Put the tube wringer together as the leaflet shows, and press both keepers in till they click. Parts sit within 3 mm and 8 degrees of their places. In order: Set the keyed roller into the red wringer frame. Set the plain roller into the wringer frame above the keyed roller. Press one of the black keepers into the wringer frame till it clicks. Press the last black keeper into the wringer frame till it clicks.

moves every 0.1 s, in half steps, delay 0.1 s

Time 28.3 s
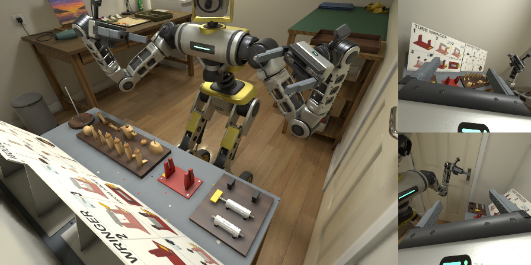C539 R448545424588507452458464417110e409606481 L541553370408507462462473588110e593620406

hold
L493508495502498496500
L483520485504494489500
L468540472506490482500
L455560462509488475487
L450576458509486473500
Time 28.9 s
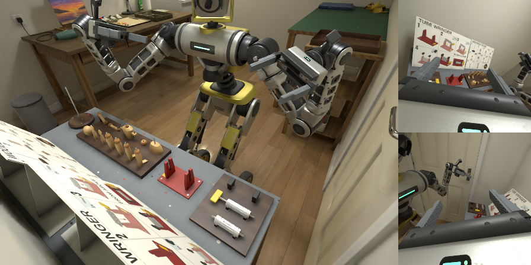C539 R448545424588507452458464417110e409606480 L535560366411517458455474585105e594619407

L450584458509484473485
L452586459509484473500
L454588460509486473483
L456592463510486474500
L459594464509486475486
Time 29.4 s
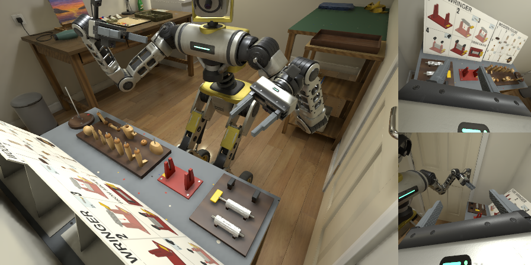C539 R448545424588507452458464417110e409606480 L522582355425543450438480576065e599617408

L461594467509486475500
L464596467510486474493
L468596469509486473500
L473594473509484473500
L481582479509486475500
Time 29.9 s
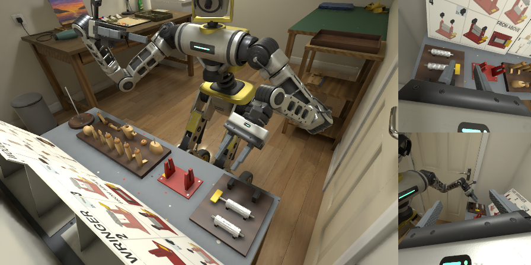C539 R448545424588507452458464417110e409606481 L512608346444563446425491566044e599612402

L489566486508488478500
L497548492506490482500
L499530496504494489500
L499516498502498493500
hold
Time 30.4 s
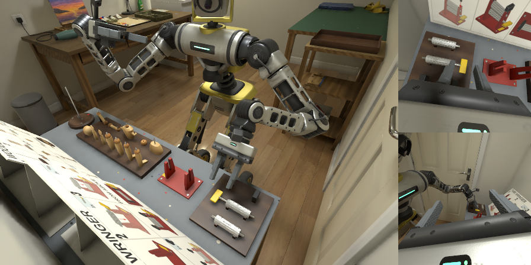C539 R448545424588507452458464417110e409606481 L510622343460574446419500559044e593612396

hold
hold
hold
L499518498
L498534497500500500490
L496542498
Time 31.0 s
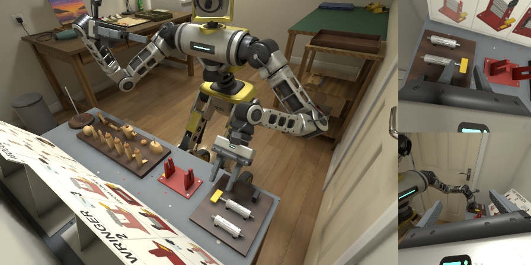C539 R448545424588507452458464417110e409606481 L510625343461574446419500559044e593613396

L496540498
L499532498
L500522500
L500510500
L500504500
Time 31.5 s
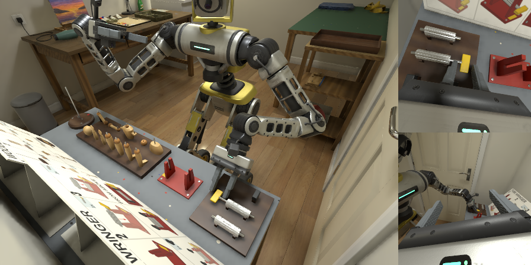C539 R448545424588507452458464417110e409606480 L509633342461574446419500559034e593615400

hold
L500500500500500500466
hold
hold
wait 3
L500476500
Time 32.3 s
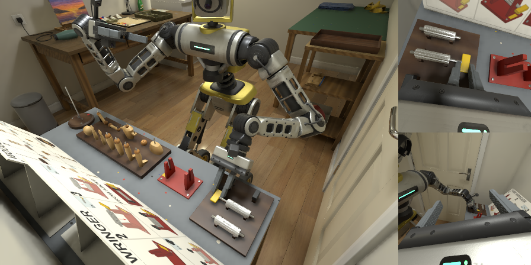C539 R448545424588507452458464417110e409606480 L509634342461574446419500559019e593616400

L494450505
L474434518500500500500
L450430534
L430440544
L419456553e407506456
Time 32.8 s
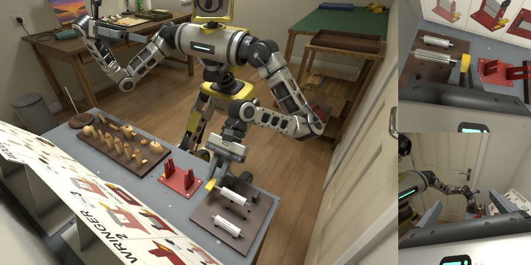C539 R448545424588507452458464417110e409606480 L504621346461574446419500559019e586615393

L415470557e413488454
L413480558e419472452
L413490558e420468456
L418496557e420466463
L429500548e428466473
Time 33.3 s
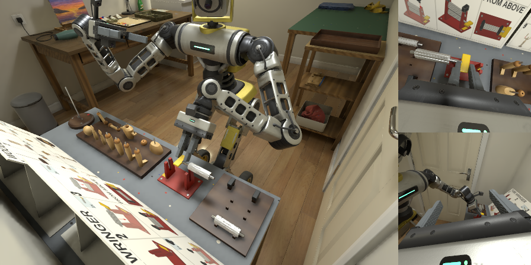C539 R448545424588507452458464417110e409606481 L481613361461574446419500558019e563611381

L442506540e444470480
L459510529e463480488
L474510518e478490494
L489506509500500500500e489496499
L497502502
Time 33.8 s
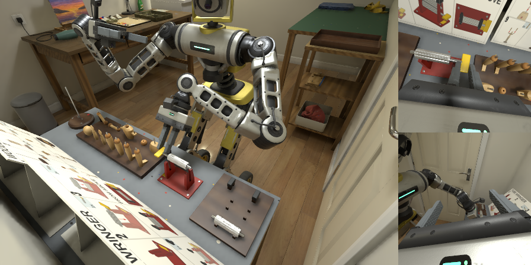C539 R448545424588507452458464417110e409606480 L467615370461574446419500558019e549604376

hold
hold
hold
L502504499
L500510497e508492494
L500514497e509486493
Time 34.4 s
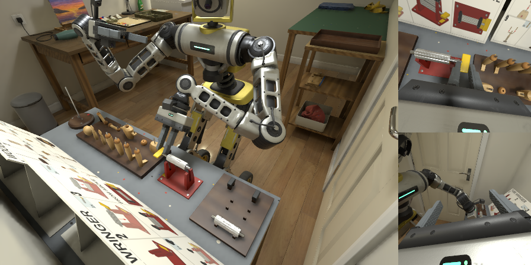C539 R448545424588507452458464417110e409606480 L467616371461574446419500558019e549605376

L500514500e509488493
L501518502e509494495
L500522500e509494495
L500528500e511492494
L500532500e512500499
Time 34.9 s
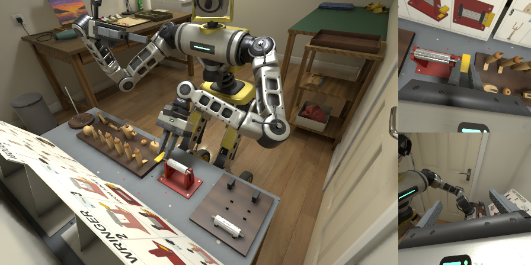C539 R448545424588507452458464417110e409606481 L467621371461574446419500558019e551602374

L500534500e511508504
L500532500
L500524500
L500516500
L502508499
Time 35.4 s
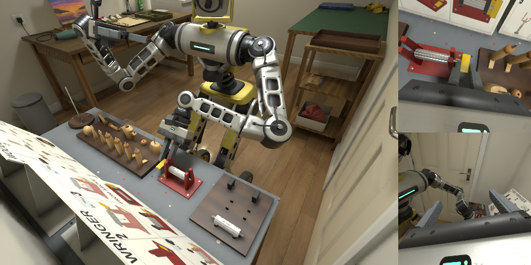C539 R448545424588507452458464417110e409606481 L466629371461574446419500558019e554603375

hold
hold
hold
L500500500500500500510
L500500500500500500507
hold
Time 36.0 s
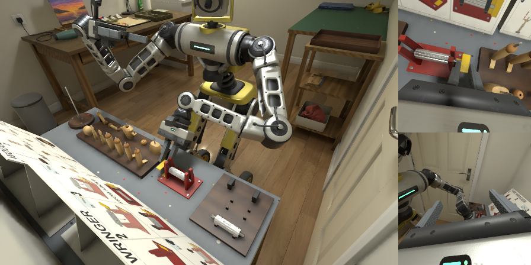C539 R448545424588507452458464417110e409606481 L467630370461574445419500558030e554604375

hold
L504488505
L510468515e495486491
L518448514e500464480
L528432503e510448474
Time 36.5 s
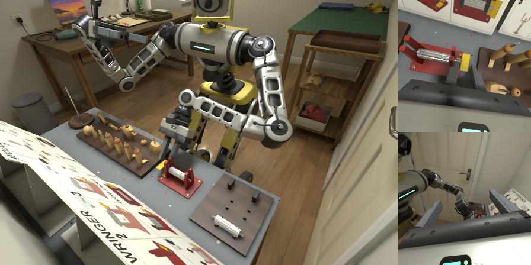C539 R448545424588507452458464417110e409606481 L468627372461574446419500558026e554602375

L542436480498500501500e537434473
L559452446e578440482
L566474423498500501507e603456498
L567490414e608464512
L568502411498500501532
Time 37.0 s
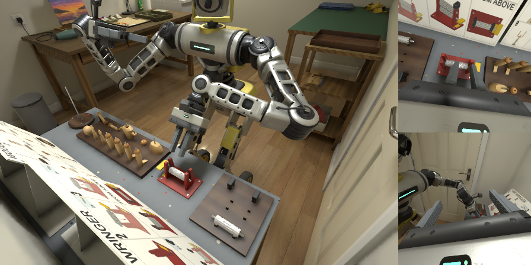C539 R448545424588507452458464417110e409606481 L480613363460573445419500558031e569588370

L567510410
L567516410497500502534
L565518411
L563524412498500501517
L562526414498500501500
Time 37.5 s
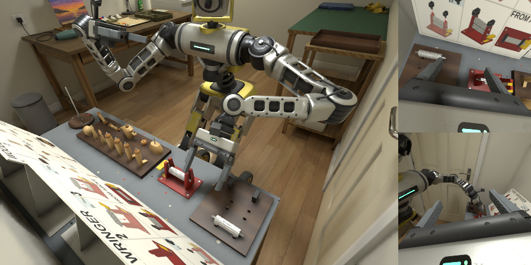C539 R448545424588507452458464417110e409606481 L498616339459572444419500558096e593580377

L555528421497500502500
L546530436
L534530453
L522526470
L509518485
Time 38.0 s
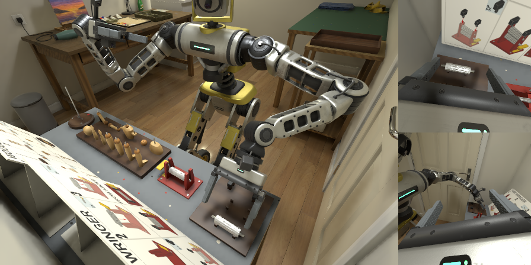C539 R448545424588507452458464417110e409606481 L512623320458570443419500559110e600577382

L502508496
L500502500
hold
hold
hold
L498520497
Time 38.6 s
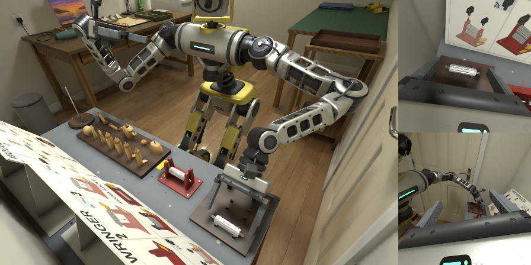C539 R448545424588507452458464417110e409606481 L513626318458570443419500558110e600577382

L495538494
L496540495
L497528500
L498514501
L500506500
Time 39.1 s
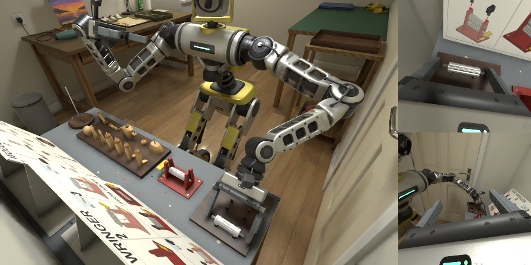C539 R448545424588507452458464417110e409606481 L513634317458570443419500558110e598580381

hold
L500500500500500500470
hold
hold
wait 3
L497476502
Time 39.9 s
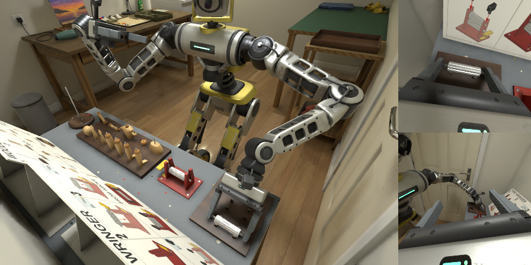C539 R448545424588507452458464417110e409606481 L513634317458570443419500558095e598580381

L491454512
L473444534
L453446557502500499500e485492487
L440452570
L438460576503500498500
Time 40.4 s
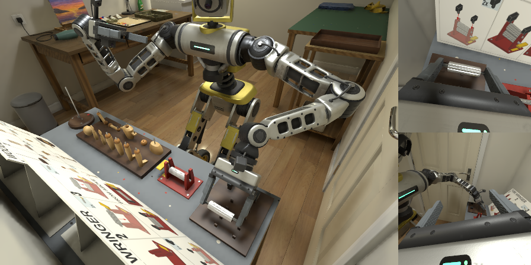C539 R448545424588507452458464417110e409606481 L507623324459571443419500558095e597578380

L435468579
L435472579502500499500
L436478578502500499500
L438484576503500498500
L445494566
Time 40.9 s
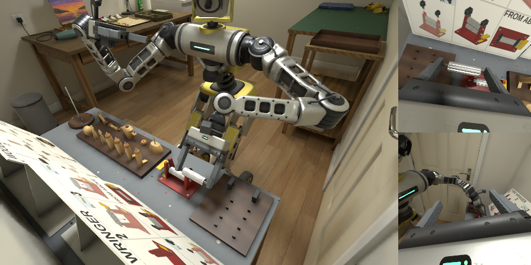C539 R448545424588507452458464417110e409606480 L490615345460572444419500558095e583584373

L455502553
L470508536
L483512521
L493510511503500500500
hold
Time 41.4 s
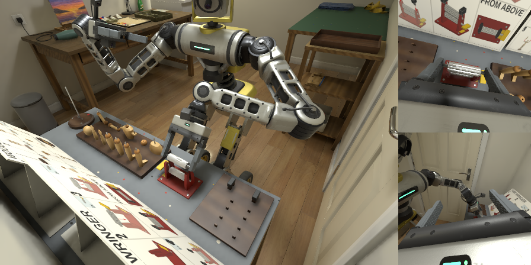C539 R448545424588507452458464417110e409606480 L479615357461573445419500558095e570589370

hold
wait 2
L499506498
L499510498
L499514498500498500500
L500516500e500500500
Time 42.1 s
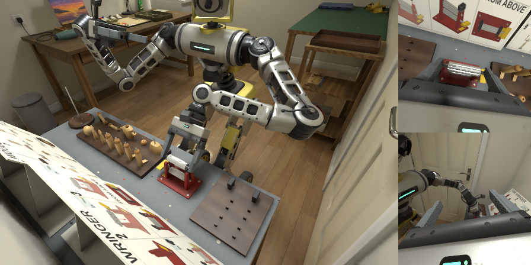C539 R448545424588507452458464417110e409606480 L479617358461574446419499558095e569590371

L500518500
L500518500
L500522500
L501522502
L501518502
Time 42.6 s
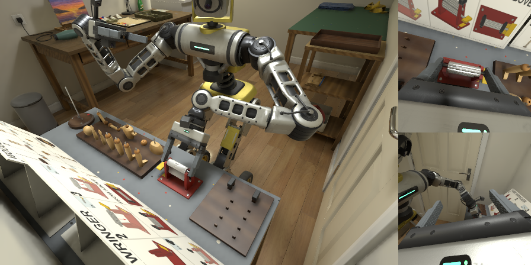C539 R448545424588507452458464417110e409606480 L479622357461574445418499557095e570591371

L501514502500500500500
hold
hold
L500502500500500500515
hold
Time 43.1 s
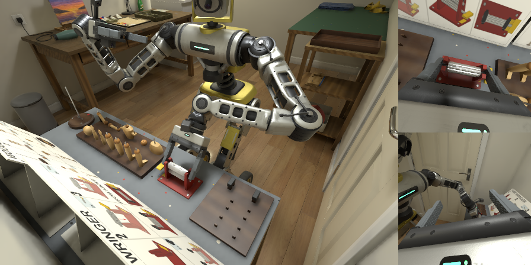C539 R448545424588507452458464417110e409606480 L479625357461574445418499558095e570592372

hold
hold
L500496500
L500478500
L504458499
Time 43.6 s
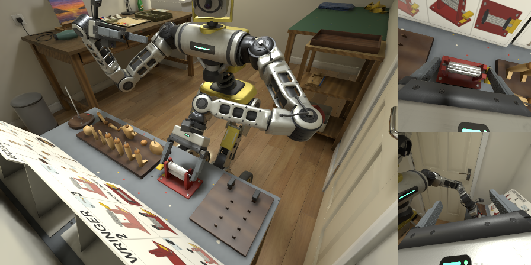C539 R448545424588507452458464417110e409606480 L479625358461574445418499558110e570592372

L520440497502500499500
L542436492502500499489
L567452488
L585480485502500499460
L593504483502500499465
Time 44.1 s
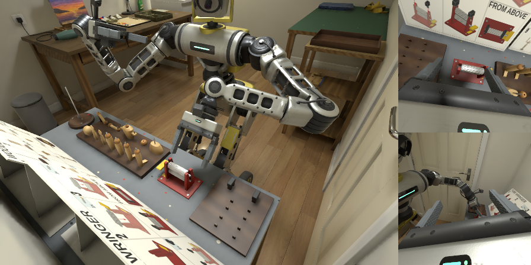C539 R448545424588507452458464417110e409606480 L490611356461574445418499558085e578585372

L593520483500500497475
L587530485
L579536487
L564536488502500499500
L551530491
